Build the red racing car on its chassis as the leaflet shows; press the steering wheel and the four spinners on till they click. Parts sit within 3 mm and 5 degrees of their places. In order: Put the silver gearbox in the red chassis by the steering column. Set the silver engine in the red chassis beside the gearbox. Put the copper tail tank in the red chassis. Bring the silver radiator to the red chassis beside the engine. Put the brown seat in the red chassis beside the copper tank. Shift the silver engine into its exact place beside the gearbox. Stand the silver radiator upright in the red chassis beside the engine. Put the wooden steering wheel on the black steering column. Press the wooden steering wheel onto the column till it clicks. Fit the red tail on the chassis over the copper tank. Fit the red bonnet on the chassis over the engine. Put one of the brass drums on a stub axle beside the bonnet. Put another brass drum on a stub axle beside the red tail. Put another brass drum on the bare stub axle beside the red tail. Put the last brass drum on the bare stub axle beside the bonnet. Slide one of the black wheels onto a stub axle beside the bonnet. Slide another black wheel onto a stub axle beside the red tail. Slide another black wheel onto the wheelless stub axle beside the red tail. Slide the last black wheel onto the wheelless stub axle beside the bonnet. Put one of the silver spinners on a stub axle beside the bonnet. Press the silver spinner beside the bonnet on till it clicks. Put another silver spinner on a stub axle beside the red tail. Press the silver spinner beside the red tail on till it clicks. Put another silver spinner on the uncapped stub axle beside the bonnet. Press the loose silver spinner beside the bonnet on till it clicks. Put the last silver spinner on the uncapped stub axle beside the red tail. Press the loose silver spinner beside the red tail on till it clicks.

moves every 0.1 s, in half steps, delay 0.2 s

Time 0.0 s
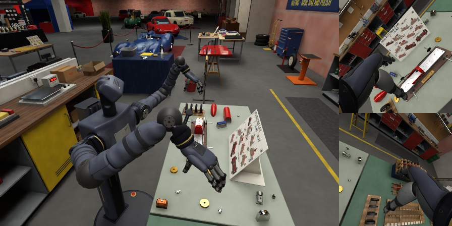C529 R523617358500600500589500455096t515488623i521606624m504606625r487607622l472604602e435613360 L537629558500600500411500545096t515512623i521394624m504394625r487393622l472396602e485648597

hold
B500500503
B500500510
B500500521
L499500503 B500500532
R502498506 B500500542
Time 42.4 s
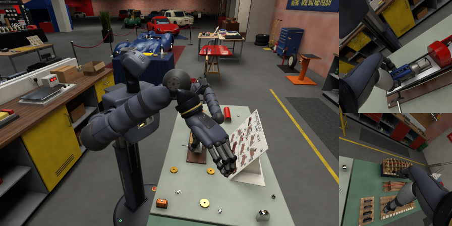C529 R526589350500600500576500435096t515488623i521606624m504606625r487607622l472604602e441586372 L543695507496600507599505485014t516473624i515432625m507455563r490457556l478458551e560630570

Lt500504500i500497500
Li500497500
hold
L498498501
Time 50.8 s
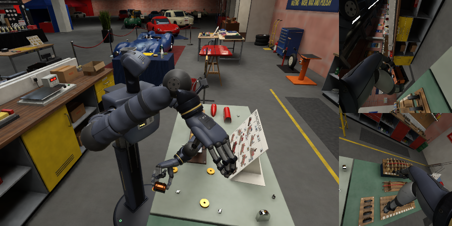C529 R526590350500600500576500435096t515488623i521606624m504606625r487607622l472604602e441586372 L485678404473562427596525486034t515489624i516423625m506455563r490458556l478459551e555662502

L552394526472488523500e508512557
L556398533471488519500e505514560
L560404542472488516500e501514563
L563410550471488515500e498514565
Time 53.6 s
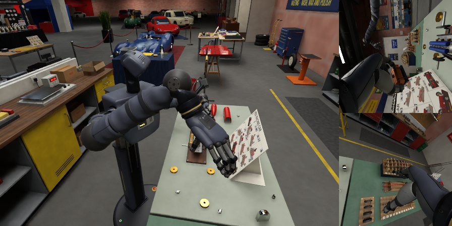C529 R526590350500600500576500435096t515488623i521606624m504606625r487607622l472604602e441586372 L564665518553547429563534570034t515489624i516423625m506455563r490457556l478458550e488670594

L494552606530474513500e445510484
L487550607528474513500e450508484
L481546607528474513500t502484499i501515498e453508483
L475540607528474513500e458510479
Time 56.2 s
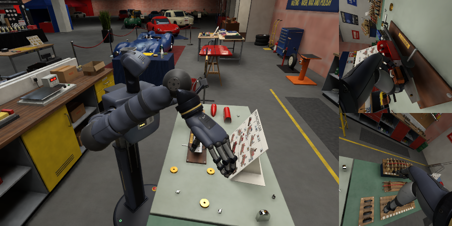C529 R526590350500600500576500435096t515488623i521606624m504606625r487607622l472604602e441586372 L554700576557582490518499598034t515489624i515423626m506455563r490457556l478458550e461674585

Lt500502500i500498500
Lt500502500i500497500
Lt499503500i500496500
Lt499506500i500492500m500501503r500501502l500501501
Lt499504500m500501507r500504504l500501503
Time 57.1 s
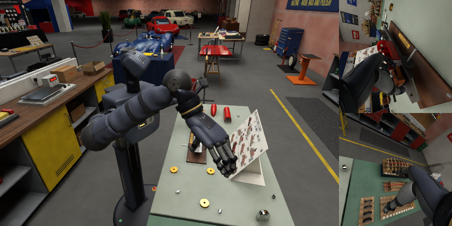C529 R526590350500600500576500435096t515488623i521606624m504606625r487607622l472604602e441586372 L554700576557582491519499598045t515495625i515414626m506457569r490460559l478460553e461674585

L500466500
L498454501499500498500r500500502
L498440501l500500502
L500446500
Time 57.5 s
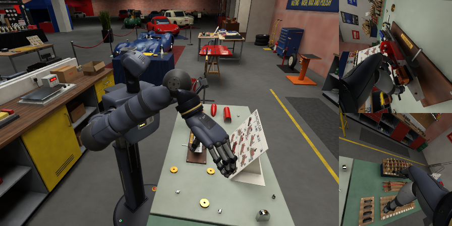C529 R526590350500600500576500435096t515488623i521606624m504606625r487607622l472604602e441586372 L554693576557582490519499598043t515494625i515413626m506457574r490459564l478460557e462671587

L500474500r500501501
Ll501500501
hold
hold
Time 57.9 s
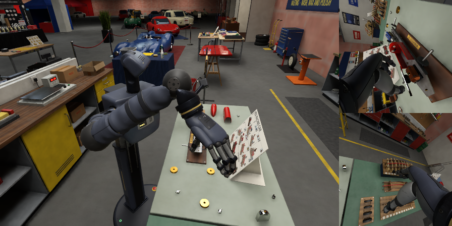C529 R526590350500600500576500435096t515488623i521606624m504606625r487607622l472604602e441586372 L554685576557581490519499598043t515494625i515413626m506457574r490459565l478460559e463669590

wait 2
B500500505
B500500515
B500500528
R503500503 B500500539
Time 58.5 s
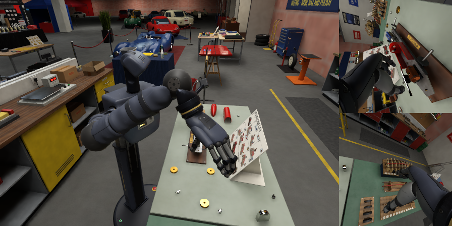C529 R526590350500600500576500435096t515488623i521606624m504606625r487607622l472604602e441586372 L553685576557581491518499598043t515494625i515413626m506457574r490460566l479460559e462669590

B500500548
L499500503 B500500556
R501500502 L499500503 B500500563
B500500569
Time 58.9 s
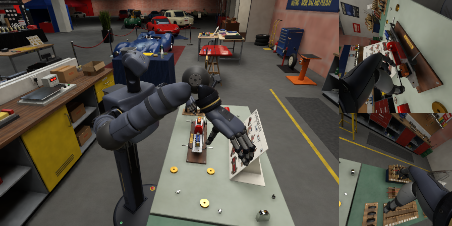C529 R543590361500600500583500444096t515488623i521606624m504606625r487607622l472604602e455586373 L544685589558581497507499600043t515494625i515413626m506457574r490460566l479460559e452669592

R501498502 B500500573
B500500576
B500500577
L498500501 B500500577
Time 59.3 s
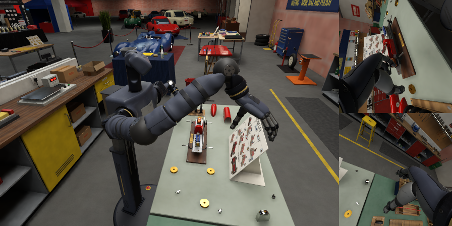C529 R569590385500600500593500463096t515488623i521606624m504606625r487607622l472604602e481586379 L523685609557581509486499599043t515494625i515413626m506457574r490460566l479460559e432669592

B500500575
B500500570
B500500564
B500500558
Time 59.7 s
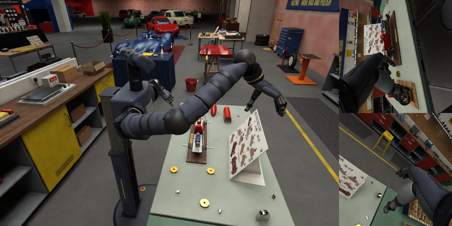C529 R592589419500600500599500486096t515488623i521606624m504606625r487607622l472604602e508585393 L494685625554581522463499593043t515494625i515413626m506457574r490460566l479460559e410669588

B500500550
R499500498 L502500499 B500500540
R499500496 B500500529
B500500519
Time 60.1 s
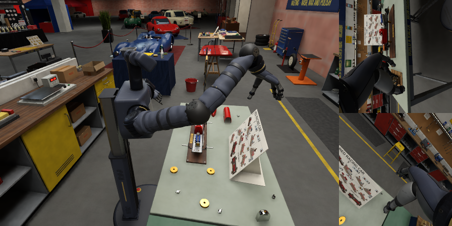C529 R603589448500600500600500504096t515488623i521606624m504606625r487607622l472604602e526585407 L470685633549581532447499585043t515494625i515413626m506457574r490460566l479460559e394669581

L501498497 B500500508
R501500496
hold
L502500499
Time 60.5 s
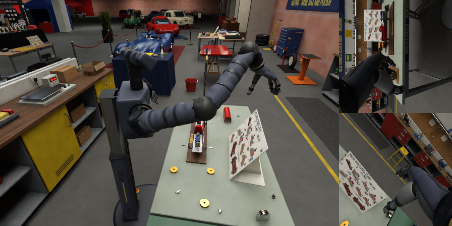C529 R606589459500600500599500510096t515488623i521606624m504606625r487607622l472604602e531585412 L462685635547581535442499581043t515494625i515413626m506457574r490460566l479460559e389669578

hold
hold
hold
hold
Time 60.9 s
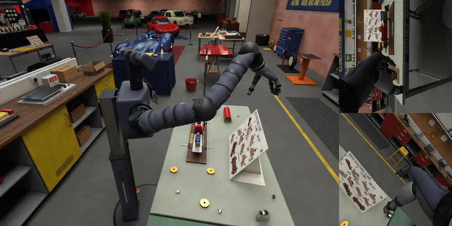C529 R606589458500600500599500510096t515488623i521606624m504606625r487607622l472604602e531586412 L462685634547581535442499581043t515494625i515413626m506457574r490460566l479460559e389669578

Rm500499500
Ri498500500m500488501r500494501l500499500
Ri496500500m500457488r500467498l502482507
Ri495500500m502442464r502438474l505451500
Rm502455454r502444453l507437475
Ri498500500m502479464r503468451l505454452
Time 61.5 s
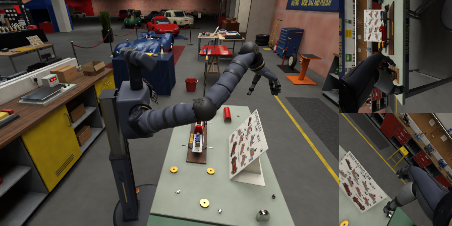C529 R606589458500600500599500510088t515488623i518605624m504577621r487586622l473594607e531586412 L462685634547581535442499581043t515494625i515413626m506457574r490460566l479460559e389669578

Rm501495484r502492471l503482460
Rm500498493r500499490l501500479
Rm500499496l501500496
Rm500500497r500500498l501500498
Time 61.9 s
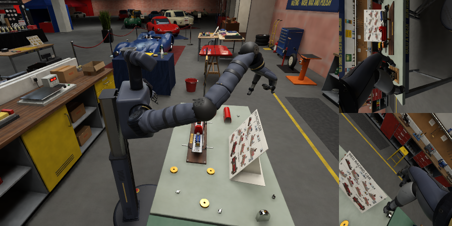C529 R606589458500600500599500510072t515488623i516605624m506544579r490540572l478537566e531586412 L462685634547581535442499581043t515494625i515413626m506457574r490460566l479460559e389669578

R501502504504500501500r500500498l500500499
R503504514508500499500r500500498l500501498
R504508524515500499500r500500498
R506510534523500500500
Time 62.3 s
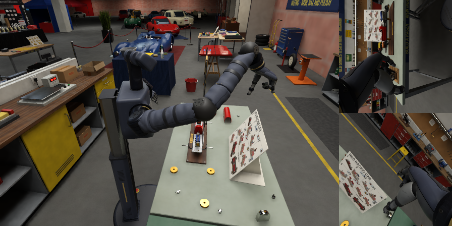C529 R606590458500600501599500510072t515488623i516605624m506544575r490540569l479538561e531586412 L462685634547581535442499581043t515494625i515413626m506457574r490460566l479460559e389669578

R507510542532500501500e504518492
R506510551539500503500r500501499e503520490
R504508558546502505500e507526491
R501504563554504508500e509532488
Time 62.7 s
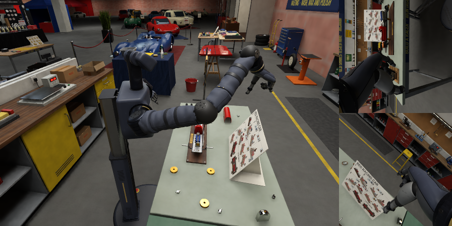C529 R607591466500598518600498510072t515488623i516605624m506544574r490540567l479539560e532589411 L462685634547581535442499581043t515494625i515413626m506457574r490460566l479460559e389669578

R499498568562504512500e509536488
R495490568568506518500e506540487
R491478565575508524500e506544487
R491466557581508530500e505546485
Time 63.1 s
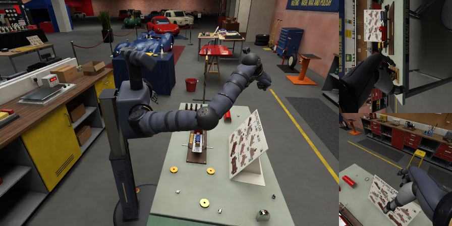C529 R608592482495583555600501507072t515488623i516605624m506544574r490540566l479539560e534595409 L462685634547581535442499581043t515494625i515413626m506457574r490460566l479460559e389669578

R489456546586508537500e503550484
R491448533591506546500e500550483
R492440518594504554500
R495436504593504558500
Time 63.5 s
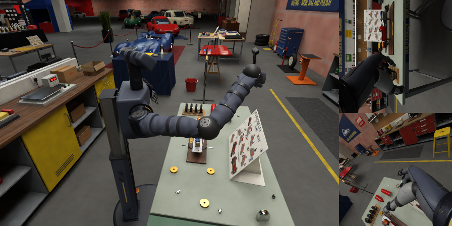C529 R605583496486534593598521507072t515488623i516605624m506544574r490540566l479539560e535605406 L462685634547581535442499581043t515494625i515413626m506457574r490460566l479460559e389669578

R499436490593500564500
R502440476595494570500
R507450461597490574500
R513462448595484576500
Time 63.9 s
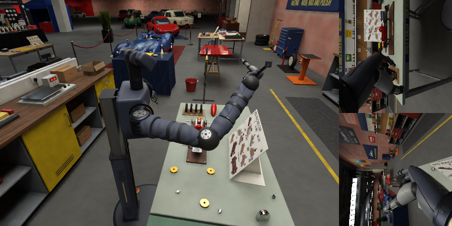C529 R604566498490459591581549531072t515488623i516605624m506544574r490540566l479539560e535616404 L462685634547581535442499581043t515494625i515413626m506457574r490460566l479460559e389669578

R520476438596480578500
R527494429599478579500
R531514425599476581500
R532534425600472579500
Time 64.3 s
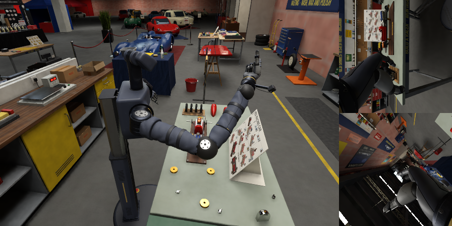C529 R608555485524412541544548576072t515488623i516605624m506544574r490540566l479539560e534626402 L462685634547581535442499581043t515494625i515413626m506457574r490460566l479460559e389669578

R533552426602472576500e489552500
R531572433602474576500e485546495
R525584440600476572500e483544493
R518596449600480570500e482546496
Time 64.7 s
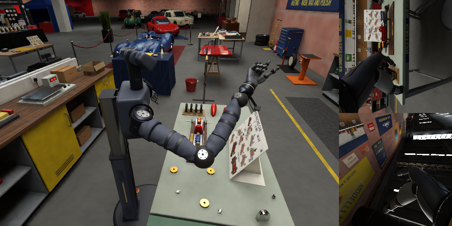C529 R618563466574433487511493599072t515488623i516606624m506544574r490540566l479539560e531637400 L462685634547581535442499581043t515494625i515413626m506457574r490460566l479460559e389669578

R510604456601484568500e481542494
R501614461598488567500e478540491
R492624460594494566500e472540487
R482644449591504569500e463538479
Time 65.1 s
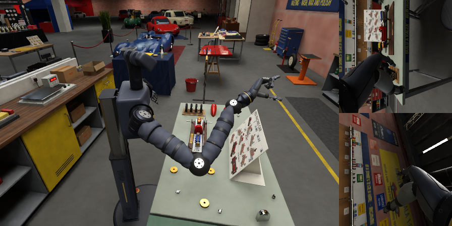C529 R623586454597500475518430570072t515488623i516606624m506544574r490540566l479539560e527646398 L462685634547581535442499581043t515494625i515413626m506457574r490460566l479460559e389669578

R472662429580514573500e451534464
R466662406555520570500
R457650392529520564500
R449630389515516558500
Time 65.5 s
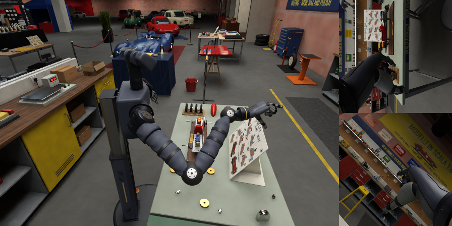C529 R619621442579561495561422514072t515488623i516606624m506544574r490540566l479539560e518654393 L462685635547581535442499581043t515494625i515413626m506457574r490460566l479460559e389669578

R441610396508514552500e434486445
R437590408504512545500e439484454
R438574422502508542500e445480460
R440558434503508537500
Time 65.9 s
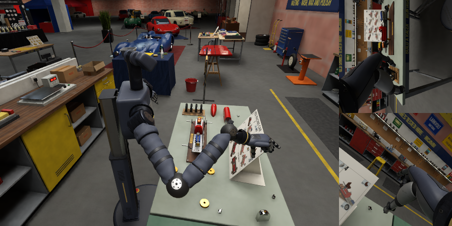C529 R606652419545589499589455493072t515488623i516606624m506544574r490540566l479539560e502654380 L462685634547581535442499581043t515494625i515413626m506457574r490460566l479460559e389669578

R442544446503508533500
R448534455502506529500
R453524464500504523500
R463518473500502519500
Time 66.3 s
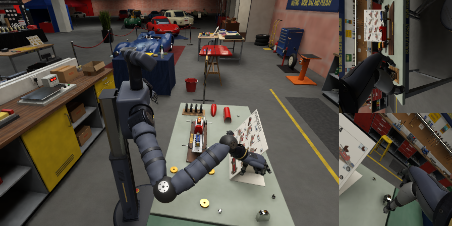C529 R592666404518598499597482487072t515488623i516606624m506544574r490540566l479539560e491649372 L462685634547581535442499581043t515494625i515413626m506457574r490460566l479460559e389669578

R470512481502502516500
R478508487502502512500
R488504490500500506500
R494502496499500503500
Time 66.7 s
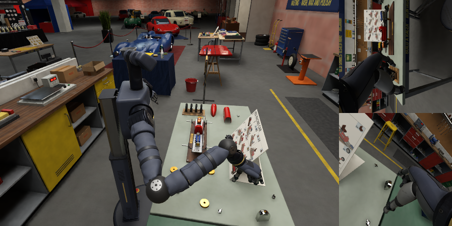C529 R582670397503600500599497484072t515488623i516606624m506544574r490540566l479539560e486643368 L462685634547581535442499581043t515494625i515413626m506457574r490460566l479460559e389669578

hold
hold
hold
R514508493500514500500t500505501i500496501
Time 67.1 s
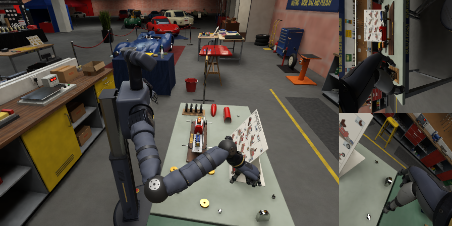C529 R580671396500600500599500484072t515488623i516606624m506544574r490540566l479539560e485642367 L462685634547581535442499581043t515494625i515413626m506457574r490460566l479460559e389669578

R529518485500530500500t500512501i500489501
R536524483500542500500i500488501
R538526482500550500500t500513500i500486500
R536524483500554500500t500512500i500487500
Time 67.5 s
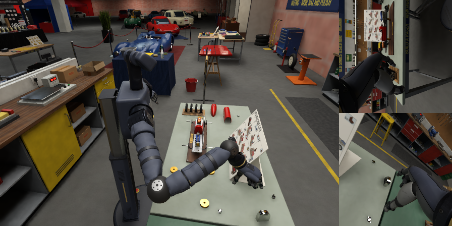C529 R583673395500600500596500473064t515493624i516600625m506544574r490540566l479539560e488646369 L462685634547581535442499581043t515494625i515413626m506457574r490460566l479460559e389669578

R534524483500556500500t500514500i500487500
R534524483497558499500t500514500i500487500
R534524483497558499500t500512500i500489500
R533526486500558500500t500503500i500496500
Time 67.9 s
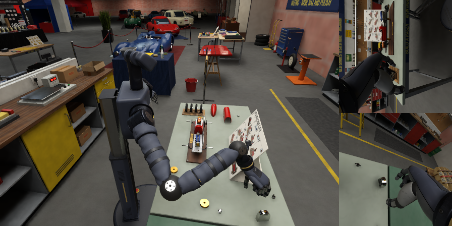C529 R591678391500600501578501437040t515509624i516583625m506544574r490540566l479539560e500654378 L462685634547581535442499581043t515494625i515413626m506457574r490460566l479460559e389669578

R533528486500558500500t501516497i501484497m500500497r500500498l500501498
R531534485498556501500t500502500i499498500m500500499r500499500l500501500
R527538486498552501500i500499500m500500501r500499500l500500501
R520542491497542499500t499495501i499506501m500500502r500500501l500499501
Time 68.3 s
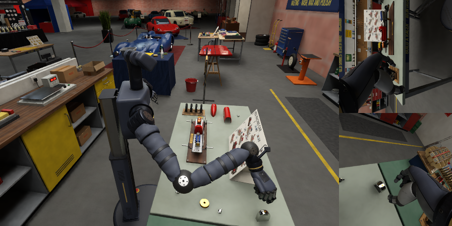C529 R599684387500600501543501410023t515520624i516572625m506544574r490540566l479539559e512658390 L462685634547581535442499581043t515494625i515413626m506457574r490460566l479460559e389669578

R511542494497530499500
R503528497500516500500
hold
hold
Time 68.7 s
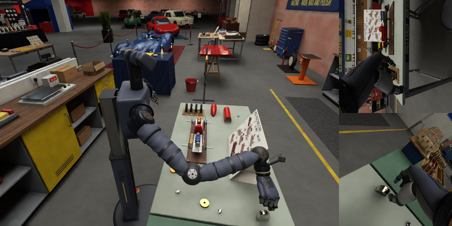C529 R603693385500600500512500401021t515521624i515572625m506544574r490540566l478539560e521659400 L462685634547581535442499581043t515494625i515413626m506457574r490460566l479460559e389669578

hold
R501524497497502499500
R503546497
R501552497
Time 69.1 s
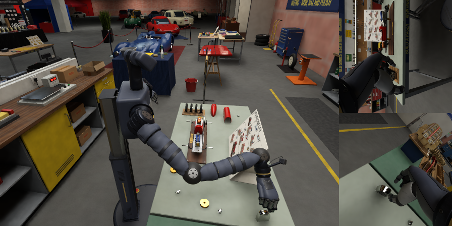C529 R603694385500600500510500401022t515521624i515572625m506544574r490540566l478539560e521659401 L462685634547581535442499581043t515494625i515413626m506457574r490460566l479460559e389669578

R501546497
R500536500
R500526500
R500514500
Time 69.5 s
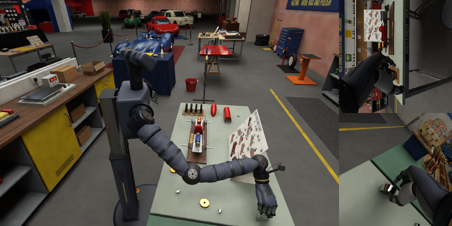C529 R604705384500600499509499400022t515521624i515572625m506544574r490540566l478539560e520662403 L462685634547581535442499581043t515494625i515413626m506457574r490460566l479460559e389669578

hold
hold
Rt500504500i500498500
Rt500505500i500497500
hold
